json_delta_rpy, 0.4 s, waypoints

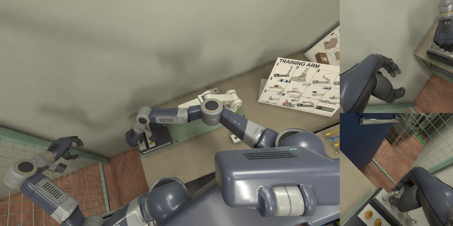R 395 331 168, -1 1 -100, -27 96 1, 4, tips 16 33 124, 16 57 126, 6 45 63, -10 43 56, -22 42 51. L 403 563 363, 0 0 -100, -91 42 0, 34, tips 15 -22 124, 24 -71 125, 6 -71 125, -10 -40 66, -21 -39 60. Base. Camera 96 128 1065, 41 -2 -91, -33 -94 -13

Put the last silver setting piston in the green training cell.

{"right": {"position": {"x": 0.9, "y": 0.5, "z": -9.3}, "rotation": {"roll": 0.0, "pitch": -0.1, "yaw": -0.1}, "grip": 0.00, "thumb": {"thumb_x": 0.5, "thumb_y": 11.2, "thumb_z": -3.1}, "index": {"index_x": 2.0, "index_y": -12.0, "index_z": -4.0}, "middle": {"middle_x": -0.1, "middle_y": -0.1, "middle_z": 0.7}, "ring": {"ring_x": -0.2, "ring_y": 0.4, "ring_z": -0.3}, "little": {"little_x": 0.5, "little_y": -0.1, "little_z": 0.0}}, "left": {"position": {"x": -0.2, "y": 0.2, "z": 0.0}, "thumb": {"thumb_x": -0.2, "thumb_y": 0.1, "thumb_z": -0.4}, "middle": {"middle_x": 0.0, "middle_y": 0.5, "middle_z": -0.1}, "little": {"little_x": 0.3, "little_y": 0.0, "little_z": 0.1}}}
